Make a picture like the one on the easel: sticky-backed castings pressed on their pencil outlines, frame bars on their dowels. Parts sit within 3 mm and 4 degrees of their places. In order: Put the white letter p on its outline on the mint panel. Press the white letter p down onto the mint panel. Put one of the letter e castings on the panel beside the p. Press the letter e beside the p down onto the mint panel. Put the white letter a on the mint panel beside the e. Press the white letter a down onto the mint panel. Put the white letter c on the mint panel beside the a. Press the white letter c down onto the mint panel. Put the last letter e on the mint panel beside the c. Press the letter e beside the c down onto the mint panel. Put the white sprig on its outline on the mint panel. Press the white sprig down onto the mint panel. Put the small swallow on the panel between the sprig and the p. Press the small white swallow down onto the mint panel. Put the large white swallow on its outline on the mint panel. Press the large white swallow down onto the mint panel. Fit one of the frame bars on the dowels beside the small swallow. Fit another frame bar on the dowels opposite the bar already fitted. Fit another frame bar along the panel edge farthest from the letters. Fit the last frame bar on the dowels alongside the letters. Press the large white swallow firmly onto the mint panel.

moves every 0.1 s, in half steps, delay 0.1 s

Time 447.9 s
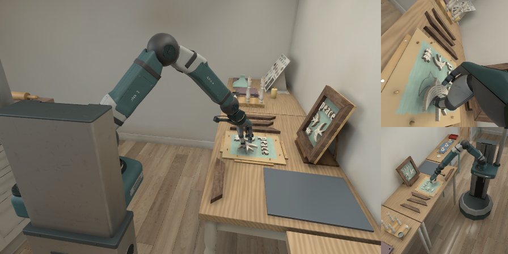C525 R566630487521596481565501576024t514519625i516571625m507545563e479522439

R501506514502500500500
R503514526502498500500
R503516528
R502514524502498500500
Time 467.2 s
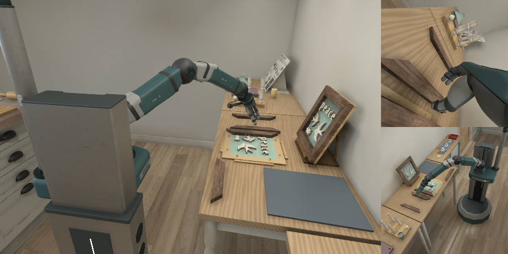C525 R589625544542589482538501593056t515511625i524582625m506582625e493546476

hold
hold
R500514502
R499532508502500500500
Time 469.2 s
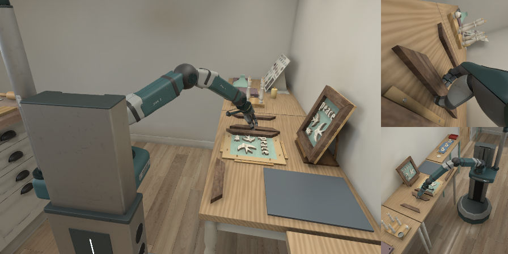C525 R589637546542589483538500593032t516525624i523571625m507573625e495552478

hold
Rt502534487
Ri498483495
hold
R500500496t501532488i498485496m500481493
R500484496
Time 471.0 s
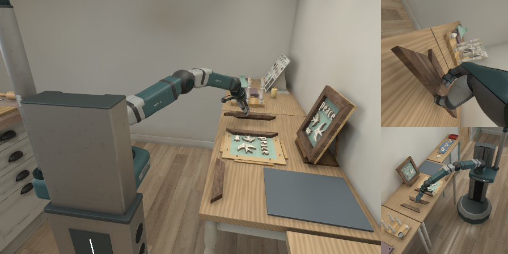C525 R582625568544589487526501597032t515524624i524570625m507572626e492559487

R498500500
hold
hold
B494500500
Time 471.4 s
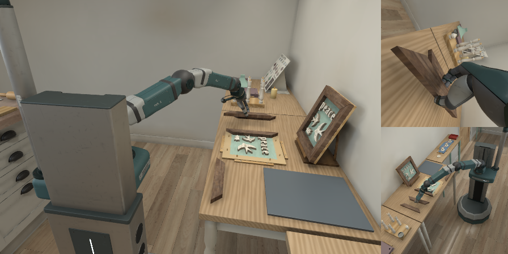C525 R582625569544589487526501597032t515524624i524570625m507572626e492559487

Rt503531490i499487497 B485500499
B473500498
B463500497
B453500497
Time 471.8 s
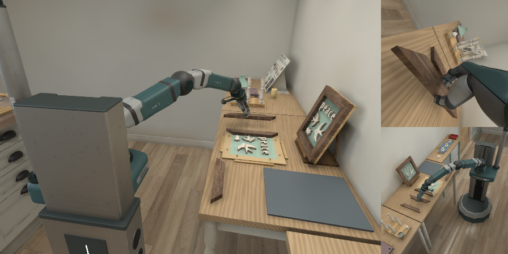C525 R581625559544589487526501596032t515524624i524570625m507572626e490559477

B444500496
Rt502530490i498488497m499482493 B437500496
B433500495
B430500495
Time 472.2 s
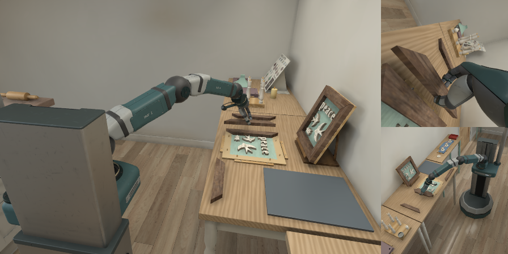C525 R579625537544589487527501596032t515524624i524570625m507572625e488559460

B428501495
B429500495
R500498500 B431500496
B436500497
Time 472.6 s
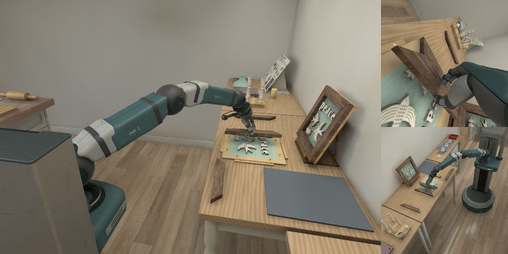C525 R575625506544589486528501596032t515524624i523570625m507572625e483559430

B442500495
B450500497
B459500497
B470500498
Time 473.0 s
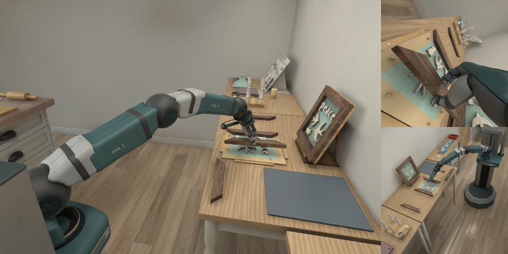C525 R572625482544589486529501596032t515524624i523570625m507572625e479559406

B481500498
B492500499
hold
hold
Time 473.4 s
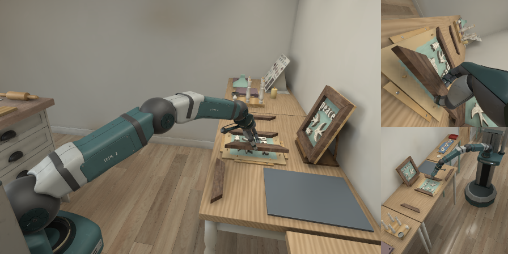C525 R571625475544589486530501595032t515524624i523570625m507572625e478559397

hold
hold
hold
hold
R491510485500502500500
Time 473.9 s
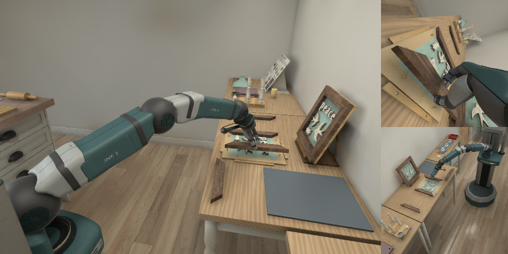C525 R571625475544589486530501595032t515524624i523570625m507572625e478559397

R484522471
R485528473500502502500
R491528485500502502500
R496520494
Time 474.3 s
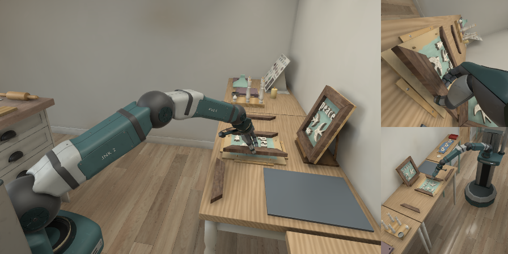C525 R569629471543589485531501595032t515524624i523570625m507572625e477554395

R498510496
hold
hold
hold
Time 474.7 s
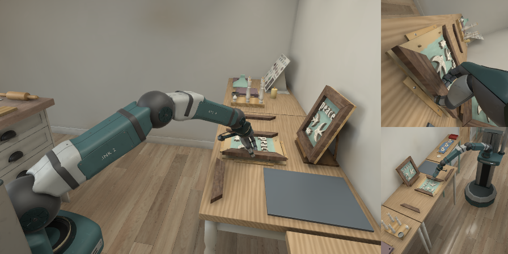C525 R568631470543589485531501595032t515524624i523570625m507572625e477554395

hold
hold
R502498500
hold
hold
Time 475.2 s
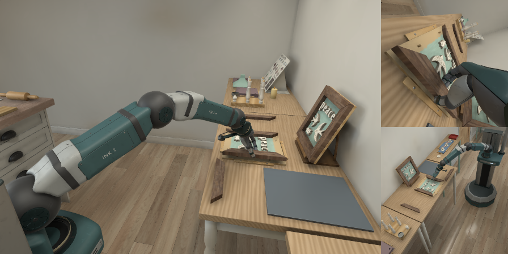C525 R569631470543589485531501595032t515524624i523570625m507572625e477555395

Rt501529490i500488497m499481493
hold
hold
R498506498
R498512498
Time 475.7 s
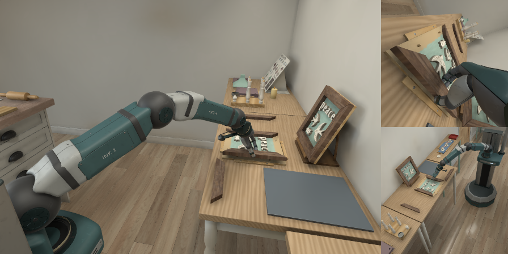C525 R569631470543589485531501595032t515524624i525570625m507572625e477555395

R500518498
R500520500
hold
R498506500
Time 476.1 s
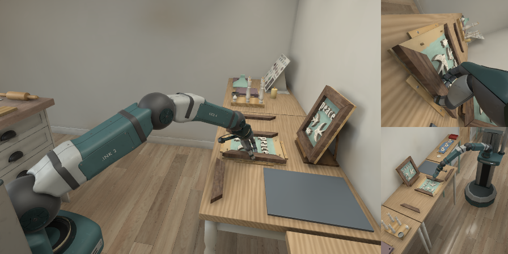C525 R569635470543589485531501595032t515523624i525570625m507572625e477556396

R500504500500500500500
hold
Rt501522494i499492498m499486495
Rt500508499i500497500m499495499
Rt500499500i500501500m500501500
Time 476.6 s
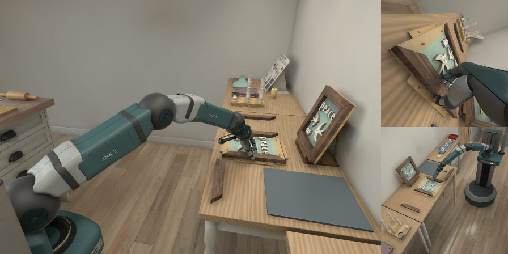C525 R569635470543589485532500595032t515523624i525570625m507572625e477556396

Rt500497500i500504500m500503500
Rt500496500i500506500m501505500
R500504498t499495500i500507501m500505500
Rt500497500i500508501m500502500
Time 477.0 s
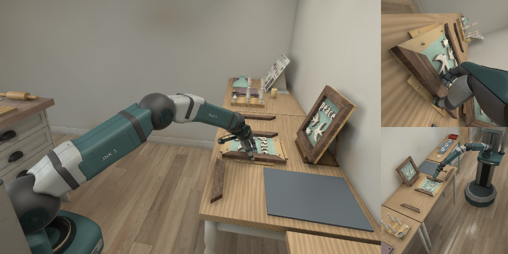C525 R569635470543589485532500595040t516519625i524572625m507575626e477556396

Rt500499500i500508501
Ri500507501
Rt500501500i500506500
hold
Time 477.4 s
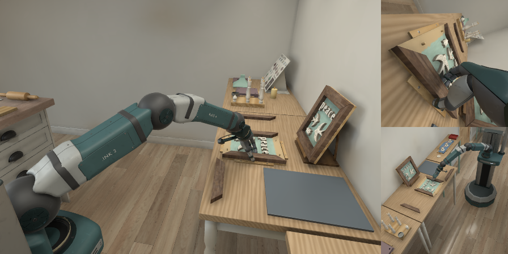C525 R569635470543589485532500595045t515517625i523578626m507577626e477556395

Ri501504500
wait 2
R500498500i501502501
R500490500
R500470500i501500500
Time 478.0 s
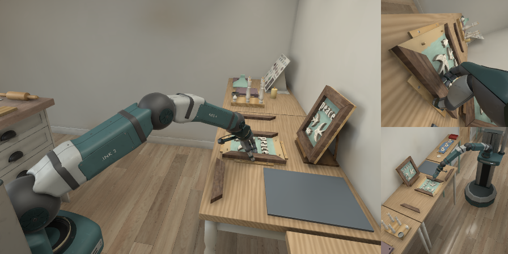C525 R569635470543589485532500595045t515518625i524580626m507577626e477555395

R498454494500502502500i500496500
R487456475506508504500i500495500
R475470453510518509500t500493500i499503500m500506500
R458482426515528515500
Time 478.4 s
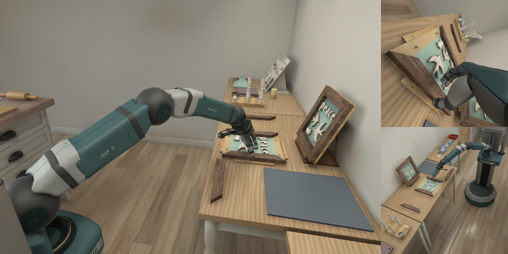C525 R568628468541590485534500594044t515518625i524578626m507577626e476550394

R445492403521536519500
R438496388523542521500
R436498384525546523500
R436500384525546523500
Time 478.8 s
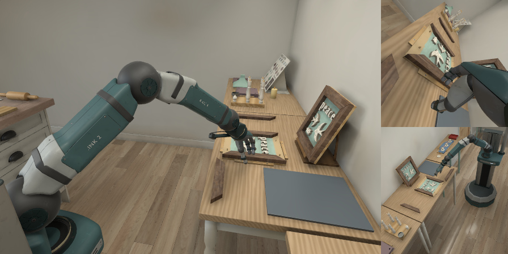C525 R557626450528596490555493583056t515511625i523582626m507582626e469532384

R437500382525546521500
R437500382523546519500
R436500384523548519500
R438500386525548519500
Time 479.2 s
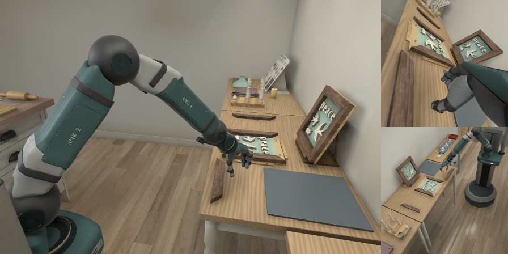C525 R541626425511599503582489556056t515511625i523583626m507583626e457516368

R440500386525550517500
R442500389523548517500
R442502391523548515500
R446502397523548513500
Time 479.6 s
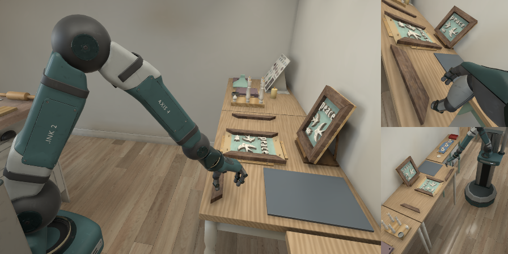C525 R529625406503598517596492527056t515511625i523583626m507583626e450510360

R449502405521546513500
R462502426515536511500
R475502449510524507500
R489500473504512502500
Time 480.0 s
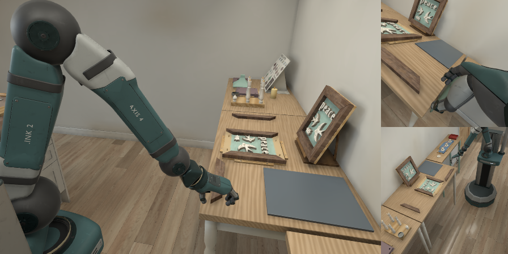C525 R518626387503595532600499494056t515511625i523583626m507583626e440505352

hold
hold
hold
hold
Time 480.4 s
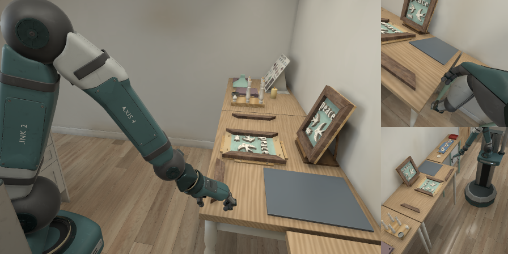C525 R517625385503594533600500491056t515511625i523583626m507583626e439505351

hold
R500500500 B503500500
B514500500
B528500500
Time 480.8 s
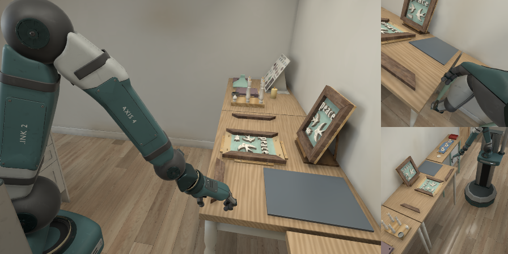C525 R518625385503594533600500491056t515511625i523583626m507583626e439505352

B543500500
B554500500
B561500500
B564500500
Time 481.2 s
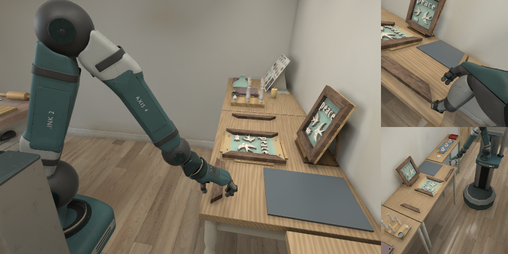C525 R521625403503594533600500491056t515511625i523583626m507583626e442505367

B563500500
B557500500
B547500500
B534500500
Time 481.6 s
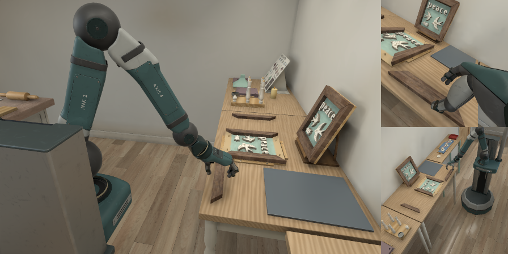C525 R527626428503594533600500491056t515511625i523583626m507583626e448505391

B519500500
hold
hold
hold
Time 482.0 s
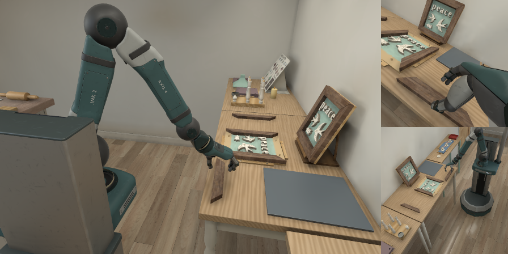C525 R528626434503594533600500491056t515511625i523583626m507583626e450505401

hold
hold
hold
R498516498
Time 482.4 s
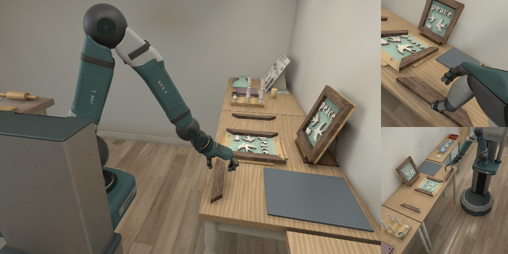C525 R528626434503594533600500491056t515511625i523583626m507583626e450505401

R498532498502502500500
R498542498
R498542498
R498540500
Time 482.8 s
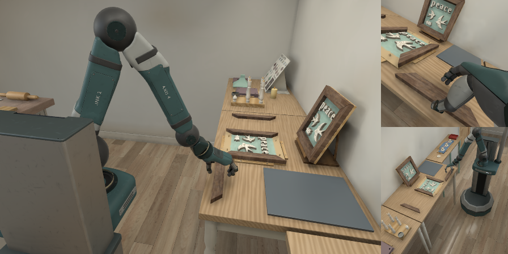C525 R528633434504594533599500490056t515511625i523583626m507583626e457507403

R500534500
R500520500
hold
hold
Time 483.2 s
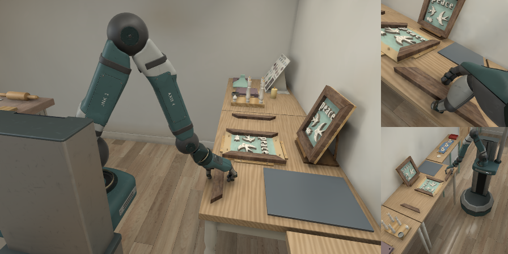C525 R528637434504594534599499490056t515511625i523583626m507582625e461509404

Rt500507500i500495500m499494500
Rt500513500i500489500m499488500
Rt500513500i500489500m499488500
Rt500511500i500488500m500488500
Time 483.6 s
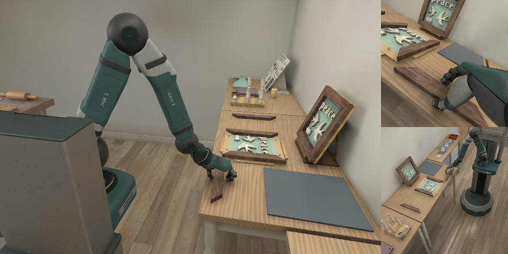C525 R528637434504594533599499490038t515521625i523574626m507574625e461509404

Rt500497500i500493500m500495500
Rt500500499i500497499m500499500
Rt501516496i499493498m499495498
Rt503532491i499488496m499489496
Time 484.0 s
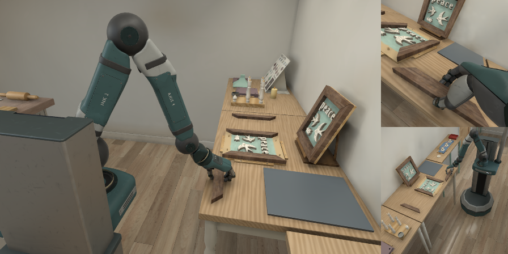C525 R528637434504594533599499490036t515519625i524570626m507571625e461509404

Rt504539486i498482495m499484494
Ri498481494
R500502500t504537486i497479494m499482494
Rt504536486
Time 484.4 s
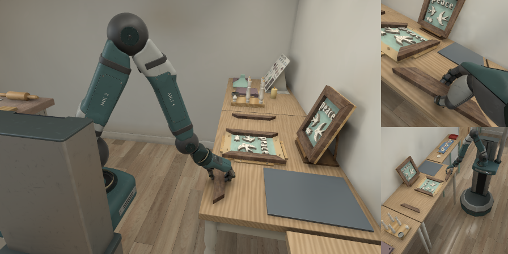C525 R528637434504594533599499490031t515524624i524571626m507570625e461509404

Rt504534487i498481494m499483494
R498498500t504531489i499483495m499485495
R498478500t503529490m499486495
R500456500t503525492i498486496m499488496
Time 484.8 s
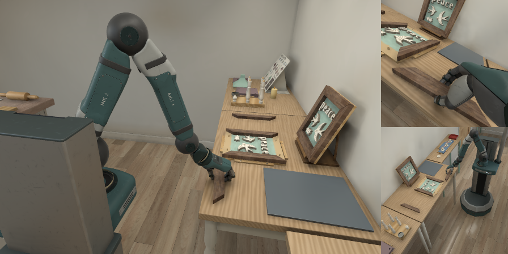C525 R528637434504594533599500490032t515523624i524570626m507570625e461509404

R503440490500502500500t502519495i498489497m499491497
R507444480500506500500
R512464467500508500500t503522494i499488497m500490497
R512486463498510500500t503526492i499486496m500488496
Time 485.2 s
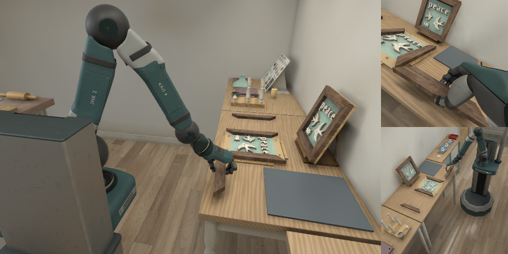C525 R529626431505594533599500487032t515523624i523571625m506570625e451505400

R508498472t504530490i498484496m500486495
Rt504532489i498483495m499485494
Ri498482495
hold
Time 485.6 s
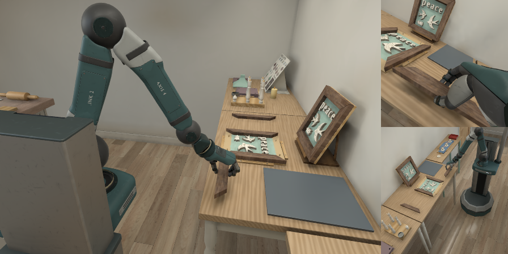C525 R530625427506594532599500484032t515523624i524570625m506570625e450504399

Rt504532489
B506500500
Rt504531489i498483495m500486495 B516500500
Rt504530490i498484496 B529500500
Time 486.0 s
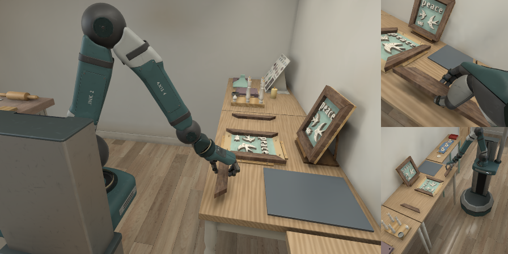C525 R530625427506594533599499484032t515523624i524570625m506570625e450504399

R502500504 B540500500
B550500500
Rt503529491m499487496 B558500499
B564500499
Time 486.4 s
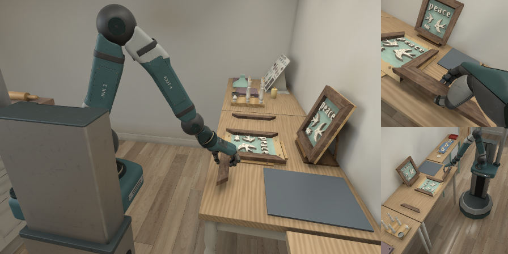C525 R534625444506594533599499484032t515523624i524570626m507570625e453504414

Rt503528492i498485496 B568500499
Rt503527492 B570500500
Rm499488496 B570500500
B568500499
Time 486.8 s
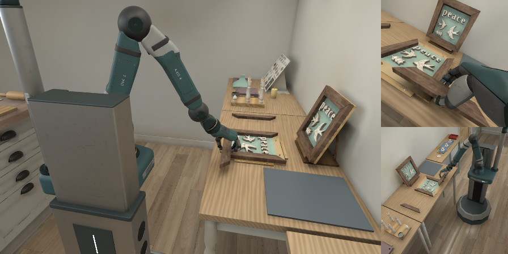C525 R540625472506594532599499484032t515523624i524570626m507570625e459504440

B563500499
B557500499
B548500500
B538500500
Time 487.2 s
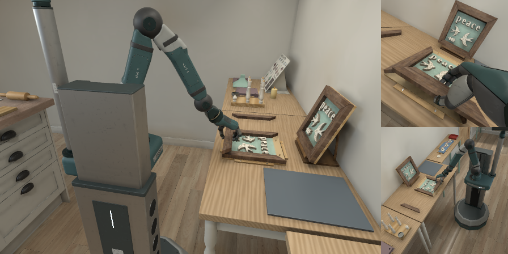C525 R545625496506594532599499483032t515523624i524570626m507570625e464504466

B526500500
B515500500
hold
hold
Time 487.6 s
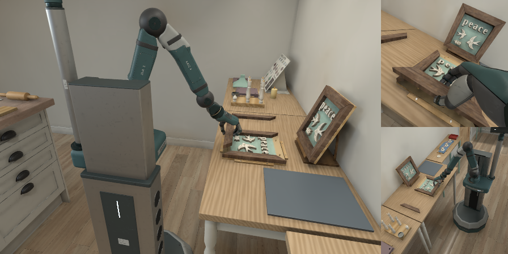C525 R548625506506594532599499483032t515523624i524570626m507570625e467504478

hold
R494512496 B501500500
R490524491498500500500
R490528491
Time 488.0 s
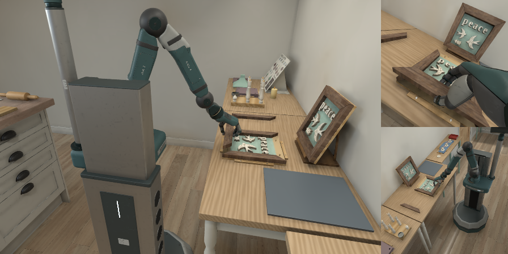C525 R546628505506595532599499483032t515523624i524570626m507570625e469505478

R494524494
R498516498
R500508500
hold
